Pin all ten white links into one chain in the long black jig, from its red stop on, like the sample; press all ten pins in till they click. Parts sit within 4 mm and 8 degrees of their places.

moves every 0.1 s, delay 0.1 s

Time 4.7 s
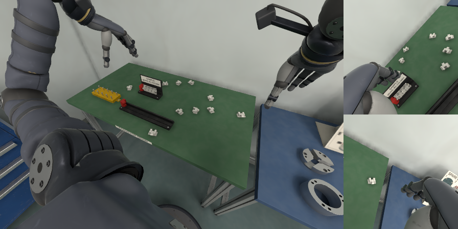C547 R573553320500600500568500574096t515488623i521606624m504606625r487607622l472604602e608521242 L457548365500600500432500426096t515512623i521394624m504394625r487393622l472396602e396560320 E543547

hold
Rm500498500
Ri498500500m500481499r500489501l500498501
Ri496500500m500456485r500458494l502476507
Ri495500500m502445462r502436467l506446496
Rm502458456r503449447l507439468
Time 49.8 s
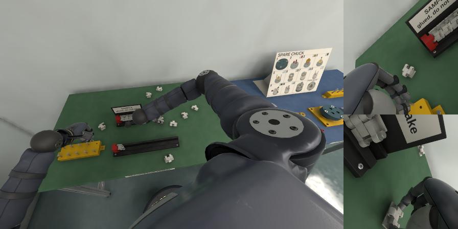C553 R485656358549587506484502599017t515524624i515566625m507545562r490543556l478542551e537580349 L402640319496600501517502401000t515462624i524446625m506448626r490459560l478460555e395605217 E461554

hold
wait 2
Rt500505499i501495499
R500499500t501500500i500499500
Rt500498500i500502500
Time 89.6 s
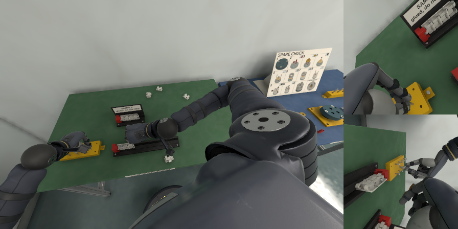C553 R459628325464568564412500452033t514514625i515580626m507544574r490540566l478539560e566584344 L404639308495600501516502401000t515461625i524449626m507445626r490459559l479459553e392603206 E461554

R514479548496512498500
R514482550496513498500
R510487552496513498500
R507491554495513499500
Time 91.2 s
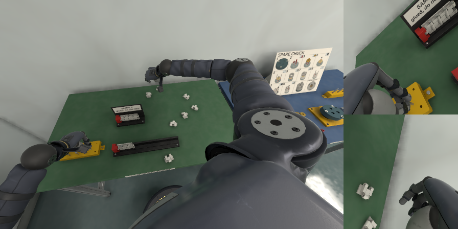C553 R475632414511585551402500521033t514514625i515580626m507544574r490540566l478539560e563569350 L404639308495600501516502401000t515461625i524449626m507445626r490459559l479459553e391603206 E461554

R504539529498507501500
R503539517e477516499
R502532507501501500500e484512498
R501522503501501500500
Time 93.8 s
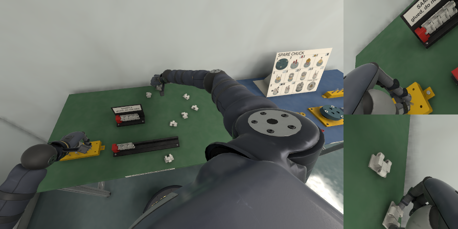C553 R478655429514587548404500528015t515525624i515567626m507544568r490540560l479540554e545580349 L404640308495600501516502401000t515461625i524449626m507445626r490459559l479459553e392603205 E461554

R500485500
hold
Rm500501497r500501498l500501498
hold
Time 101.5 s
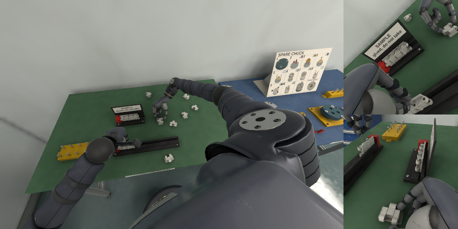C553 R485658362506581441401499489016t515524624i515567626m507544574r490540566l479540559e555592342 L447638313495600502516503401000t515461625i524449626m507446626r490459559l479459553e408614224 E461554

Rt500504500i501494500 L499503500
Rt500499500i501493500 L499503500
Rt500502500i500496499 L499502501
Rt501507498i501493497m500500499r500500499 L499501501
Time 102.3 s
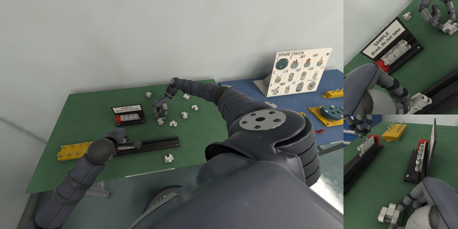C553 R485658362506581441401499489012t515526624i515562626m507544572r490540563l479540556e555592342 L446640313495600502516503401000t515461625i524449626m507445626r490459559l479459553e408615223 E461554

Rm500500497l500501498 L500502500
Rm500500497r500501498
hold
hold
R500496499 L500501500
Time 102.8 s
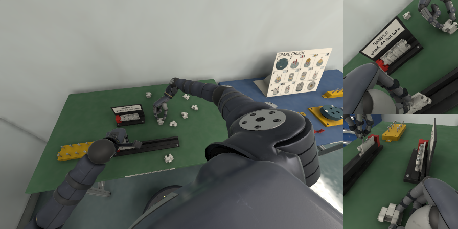C553 R485658362506581441401499489012t515526624i516562626m507544568r490541561l478541554e555592342 L446641313495600502516503401000t515461625i524449626m507446626r490459559l479459553e408615223 E461554

R500492499 L499502500
R500484500e508490504 L500502500
R500479500 L500502500
R500485500
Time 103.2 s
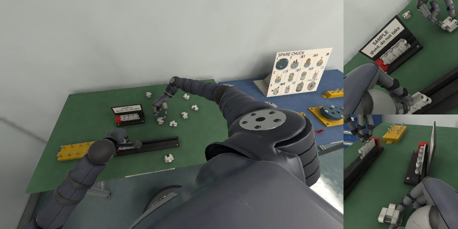C553 R485654361506581441401499489012t515526624i516562626m507544568r490541560l478541554e557590343 L446642313495600502516503401000t515461625i524449626m507445626r490459559l479459553e408615223 E461554

R500495500500500500500
R500499500
hold
hold
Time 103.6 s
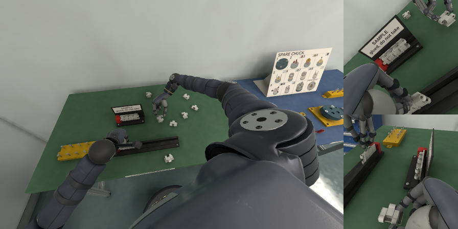C553 R485651361506581442401499489012t515526624i516562626m507544568r490541560l478541554e559588343 L446642313495600502516503401000t515461625i524449626m507445626r490459559l479459553e408615223 E461554

hold
L500500500t500496499i500502500m500503499
Rt501506499r500501499 L500501500t500499500i500501500m500501500
Lt500501500i500499500m500499500
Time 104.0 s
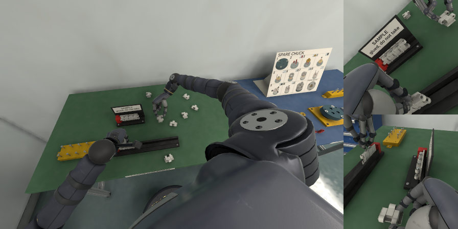C553 R485650361506581442401499489012t515526624i516562626m507544568r490541560l478541554e559588343 L446642313495600502516503401000t515461625i524449626m507445626r490459559l479459553e408615223 E461554

L500500500t500502500i500495501m500497500
L500495500t500503500i500494501m500496500
R500499500 L500490499t500506500i500492500m500494500r500500501l500500501
R499494499502500500500 L502489496t500512500i500483500m500487499r500501503
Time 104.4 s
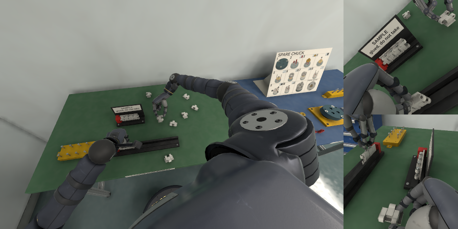C553 R485651361506581442401499489012t515526624i516562626m507544568r490542560l478541554e559588343 L446641313495600502516503401004t515463625i525446627m507442626r490459559l479459553e408615223 E461554

R499488497504500500500 L505492493t500509499i500482498m500487498r500502503l500501502
R499486495506500501500 L506496490499500500500i499486497m500489498r500502503
R498487492507500501500 L506499490i499496498m500498499r500500502l500500502
R496488487510500502500 L504502494i499504501m500503501r500500502l500500502
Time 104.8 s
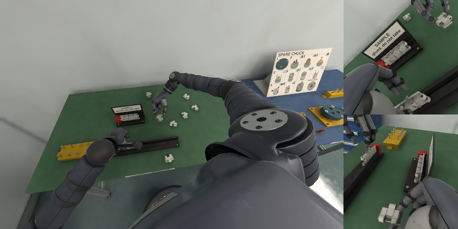C553 R484647361505584446401499489012t515526624i516562626m507544568r490542560l478541554e563586343 L448638310495600501516502401030t515473624i524428625m507429624r491461562l479460555e408615223 E461554

R495490483513500502500 L502506497m500505501
R494492481515500502500 L500508499i500505501r500500502l500500502
R494493480516500502500 L500508500
R494494479516500503500 L500510500r499499501l500501502e499499498
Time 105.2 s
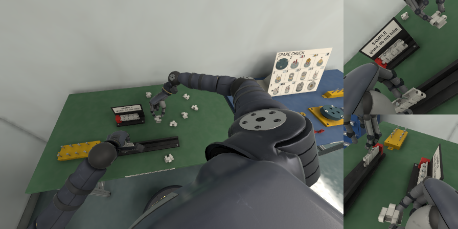C553 R482643355503593462401499489012t515526624i516562626m507544568r490542560l478541554e572582342 L449640309495600501516502401027t515474624i523432626m506433625r491461565l478460557e409616222 E461554

R493495479516500503500 L500511499
R493496479516500503500 L499511499m500498502
R493497479516500503500 L500511499
R494498479516500503500 L500512499m500496503
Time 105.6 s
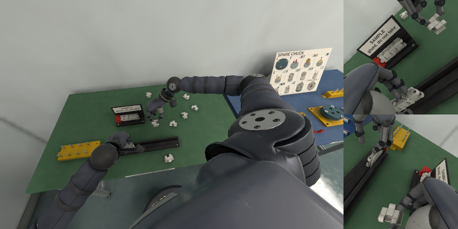C553 R479641347499599486401498488012t515526624i516562626m507544568r490542560l478541554e578578341 L449643309495600502516503401025t515474624i524433625m506436623r490460566l478461559e409616221 E461554

R493499479516500502500 L499513499m500493504l501500500
R493499480516500502500 L499513499m500491505
R493500481516500503500t502506499m500500499 Lm500491505
R493500481516500503500 L500502499m500492504
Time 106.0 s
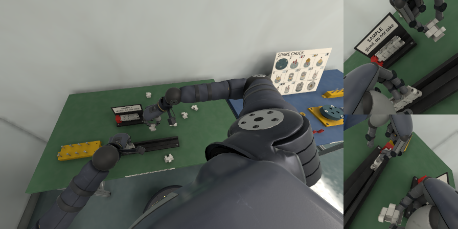C553 R476640338496599510401497488012t515526624i516562626m507544568r490542560l478541554e580579340 L449645309495600502516503401025t515474624i524433625m506435624r490460566l479461559e409616220 E461554

R493500480516500502500e494516496 L500497499
R493501480517500502500e492519495 L499490500m500492504
R492501481517500503500 L498484501
R492501481517500503500t500507498i501493498 L494483501m500503499
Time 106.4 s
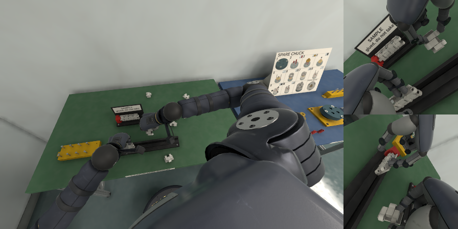C553 R474640330492594533401496487012t517526625i516562626m507544567r490542560l478541554e578586337 L449643309495600501516502401028t515474624i524433625m506428628r490460566l479461559e409616221 E461554

R491500481517500503500t499506499i500494499 L487487502m500505497
R490500482517500503500i500494498 L471494504m500505497
R490501482517500502500t500505499 L456500507
R493501480517500502500 L449503507
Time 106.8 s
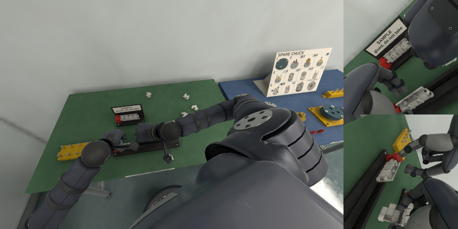C553 R469640323488583555401495486012t516526624i515562626m507544567r490542560l478541554e572597332 L442638310495600501516502401027t515474624i524433625m506431626r490460566l479461559e405613221 E461554

R495501478516500503500i501495499 L448504507
R497502479516500503500 L449503507
R497504482515500503500 L449503508
R496506486514500502500 L448503508e484484493
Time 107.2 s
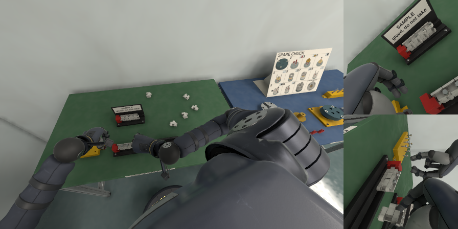C553 R467640315485567573401495485012t516526624i515562626m507544567r490542560l478541554e567609324 L421639313496600501516501401027t515474624i524433625m506432625r490460566l479461559e397607215 E461554

R495508490512500502500 L448504508e485485495
R496510494509500501500e492509492 L453505507e490488497
R497510498506500501500 L461507506
R498510502504500501500 L476510503
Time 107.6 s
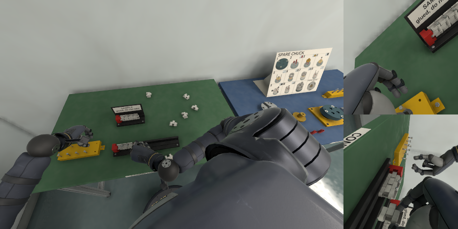C553 R466643311484553583401495484012t516526624i516562626m507544567r490542560l478541554e564615319 L399641317496600501516501401027t515474624i524433625m506432625r490460566l479461559e391601213 E461554

R500510503 L490513501
R501506502501500500500 L497509500
hold
hold
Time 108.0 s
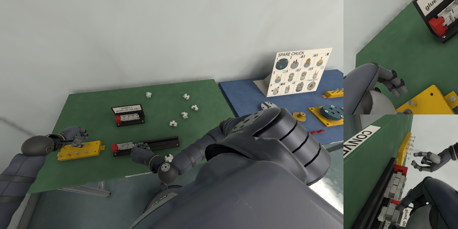C553 R465646312483549585401495484012t516526624i516562626m507544567r490542560l478541554e564615318 L392645317496600501516502401027t515474624i524433625m506432625r490460566l479461559e391601213 E461554

hold
R500501502504499499500
R499502504508498498500
R499502505506498498500
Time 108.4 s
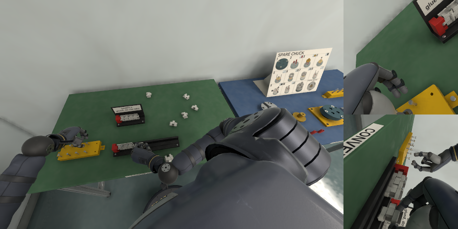C553 R465646312483546587402496483012t516526624i516562626m507544567r490542560l478541554e564615318 L392645317496600501516502401027t515474624i524433625m506432625r490460566l479461559e391601213 E461554

R499502505
R500502504
R500503502
R500504501499500500500
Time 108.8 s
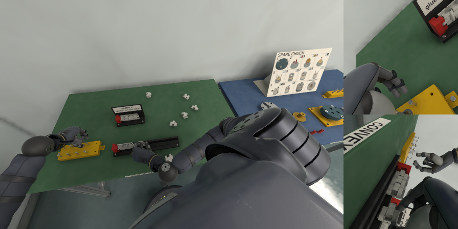C553 R465647314483543589402498481012t516526624i516562626m507544567r490542560l478541554e564615318 L392645317496600501516502401027t515474624i524433625m506432625r490460566l479461559e391601213 E461554

R500505500498500500500
R500504501496500500500
R500503501495500499500
hold
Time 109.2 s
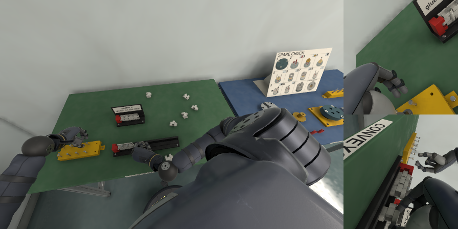C553 R464649315483547587402498482012t516526624i516562626m507544567r490542560l478541554e564615319 L392645317496600501516502401027t515474624i524433625m506432625r490460566l479461559e391601213 E461554

hold
Rt500505499
R500500499t500502500i500498500
Rt500499500i500501500
R500500499499498500500t500498500i500502500
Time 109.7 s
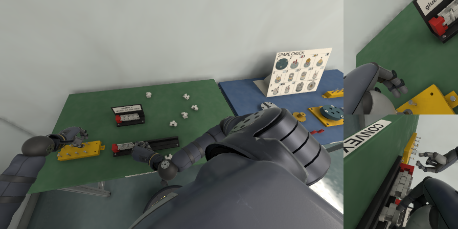C553 R464649315483548586402498482012t515526624i515563626m507544567r490542560l478541554e564614319 L392645317495600501516502401027t515474624i524433625m506432625r490460566l479461559e391601213 E461554

R501500500496492498500t501496500i500503500
R502500501494485497500t501496500i500504500
R504503501493482496500t500493500i500512499m500500502r500500502l500500502e515471525
R504507501492481496500t499497500i500512499m500501504
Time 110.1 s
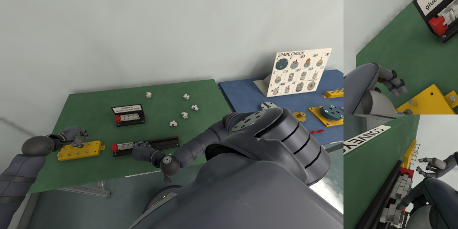C553 R465649314475553581404499471018t516522625i515566626m507544567r490542560l478541554e568610323 L392645317496600501516502401027t515474624i524433625m506432625r490460566l479461559e391601213 E461554

R504509500492481495500i500510498
R502508499492482495500m499499505r500500502l500500502
R496505498495489497500i500499500
R491502499498496499500i500496501m500499503r500500502
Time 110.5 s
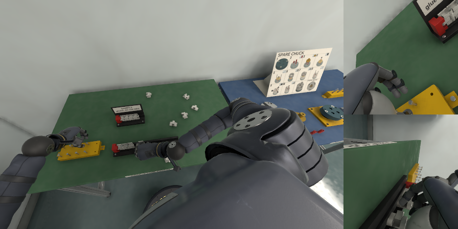C553 R465653313458563565416501446027t515520624i515579624m507544571r490542562l478541556e572598332 L392645317495600501516502401027t515474624i524433625m506432625r490460566l479461559e391601213 E461554

R487501499r500500502l500500501
R486500499i500497500
R487500498r500499501
R488500498i500499500r500499501l501499501
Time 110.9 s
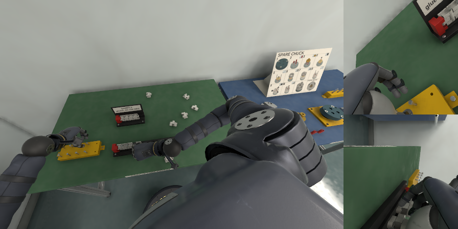C553 R461654312457565563418500443024t516520625i515575625m507543574r490542564l478540558e568599333 L392646317495600501516502401027t515474624i524433625m506432625r490460566l479461559e391601213 E461554

R490500499r500499501
R492499500
R495500500l500499501
Rt498500500
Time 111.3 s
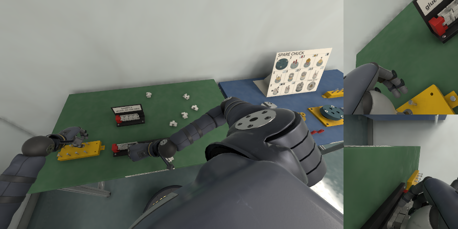C553 R456653312457565563418500443024t516519625i515574625m507543574r490540566l479540559e564601334 L392645317495600501516502401027t515474624i524433625m506432625r490460566l479461559e391601213 E461554

R503500501
R508498502
R512492499t497501499
R514486496
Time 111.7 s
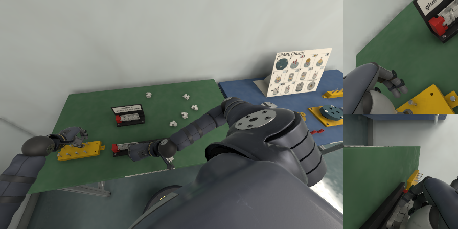C553 R457653312457565563418500443023t516520624i515574625m507543574r490540566l478539560e565600334 L392646317496600501516502401027t515474624i524433625m506432625r490460566l479461559e391601213 E461554

R510489496t499499500
Rt501499500
hold
hold
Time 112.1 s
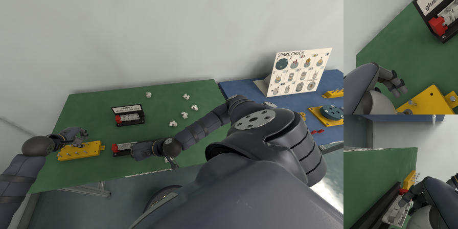C553 R461649311456565563418500443024t514519624i515574625m507543574r490540566l478539560e568598334 L392645317495600501516502401027t515474624i524433625m506432625r490460566l479461559e391601213 E461554

hold
R504490500499501500500t501495500i500505500 L501504500t500497500i500505500m500504500
R506478501499502500500t501494500i500506500e503488508 L501509500m500505500
R500467511498505499500 L501511500t500497500i500506500m500505500
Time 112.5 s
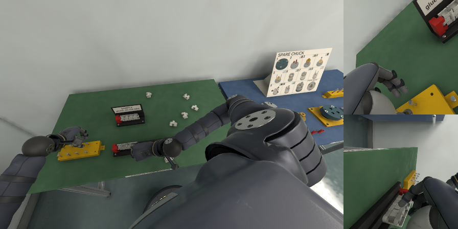C553 R462648311457565563418500443026t515519624i515575625m507543574r490540566l478539560e569597334 L392646317495600501516502401025t515473624i524434626m506433625r490460566l479461559e391601213 E461554

R491462523496509497500 L500511500t500497500i500506500m500505500
R490462534493514496500 L500509500t500497500i500506500m500505500
R494467539491518495500 L500506500t500497501i500506500m500505500
R502472539489522496500 Lt500497501i500506500m500505500
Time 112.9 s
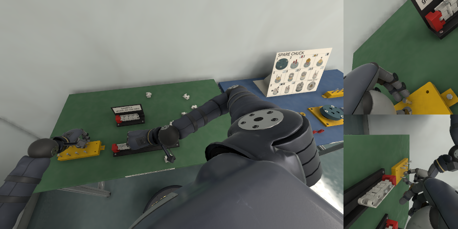C553 R460633320467570563411500454033t515514624i515580625m507543574r490540566l478539560e566590341 L392651317496600501516502401014t515469624i524442626m506440625r490460566l479461559e392603213 E461554

R508475536488524496500 Lt500496500i500506500m500505500
R511478534487524497500 Lt500494500m500505500
R509482535487524498500e500485507 Lt499494499m500505499
R504487539487525500500e498488506 Lt499494500m500504500
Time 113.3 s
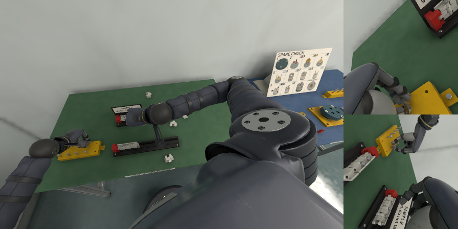C553 R464622335492582556401500486033t515514624i515580625m507543574r490540566l478539560e564583345 L392651318495600501516502401004t516465625i524447626m506446626r490460566l479461559e392603213 E461554

R499490543487524501500e495491505 Lt500497499i499504499m500502499
R497493545487524502500e493494504 Lt501494498i499506498m500503498r500500498l500500498
R498495545488524503500 Lr500500497
R498497545488524504500 L499496500t501492498i499506498m500505498l501500497
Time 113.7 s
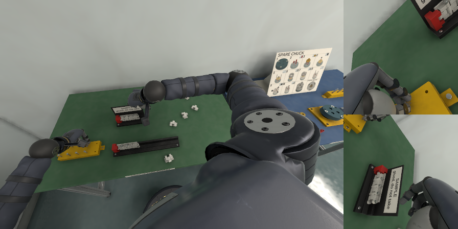C553 R465618353509592538403500523033t515514624i515580625m507543574r490540566l478539560e563578347 L392651318495600501516502401000t515463625i524449626m506447626r490460565l479461559e392603213 E461554

R498499544488524505500 L500491500t500492498i499504499r500500497
R498501544489524507500 L500486500r500500497l501499498
R499503545490524508500 L500483499
R500507545491524508500 L500478500
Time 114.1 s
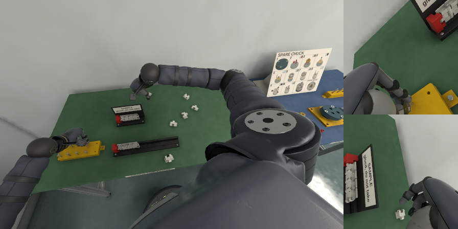C553 R464618371512598517417500556033t515514624i515580625m507543574r490540566l478539560e560579348 L392648318495600501516502401000t515463625i524452625m507447626r490460562l479461556e392602213 E461554

R500510544492524509500 L500476500r500499498l500499498
R500513544493524510500 L500484500
R500516544494523511500
R500520543495523511500e488507499
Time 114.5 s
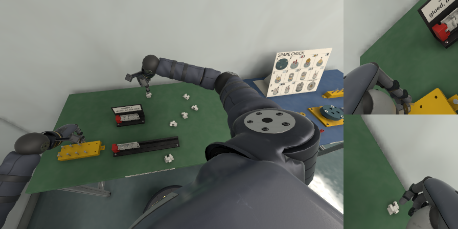C553 R464622390501600500442501582033t515514624i515580625m507543574r490540566l478539560e555581347 L392639317495600501516502401000t515463625i524452625m507447626r490459559l479459554e390599213 E461554

R500524542496523511500
R500529540497522511500
R500535535498520511500
R499540524499515508500
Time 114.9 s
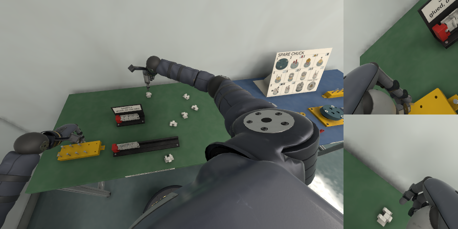C553 R463632408484599495472501596033t515514624i515580625m507543574r490540566l478539560e548585346 L392639317495600501516502401000t515463625i524452625m507447626r490459559l479459553e390599213 E461554

R498542512500509505500 Lt501492498i499501500r500499500
R497534504501505503500
R498523500
R499511499
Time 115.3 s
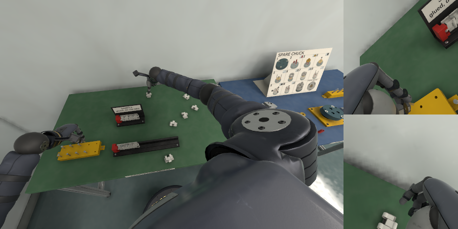C553 R462649415475597496488501599033t515514624i515580625m507543574r490540566l478539560e542592343 L392639317495600501516502401000t516462625i524450626m507447626r490459559l479459553e390599213 E461554

R500504499501500500500
R500500500
hold
hold
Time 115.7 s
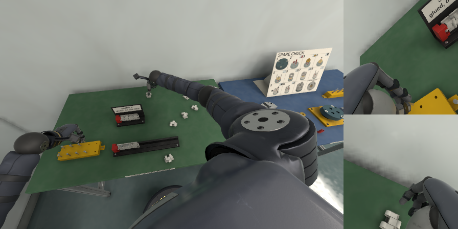C553 R462651415474597497489500599033t515514624i515580625m507543574r490540566l478539560e541593342 L392639317495600501516502401000t516462625i524450626m507447626r490459559l479459553e390599213 E461554

hold
R500504498t500506500i500495500
R499509497
R498512498i500495500
R498511499t500504500i500495500
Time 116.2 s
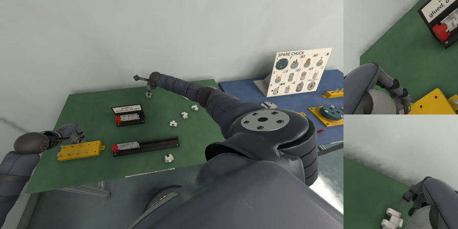C553 R462654414474597497489500599026t515518624i515576625m507543574r490540566l478539560e540594342 L392639317495600501516502401000t516462625i524450626m507447626r490459559l479459553e390599213 E461554

R499509499i500495500
R498506499t500503500i500495500
Rt500503500i500495500
Rt500503500i500495500
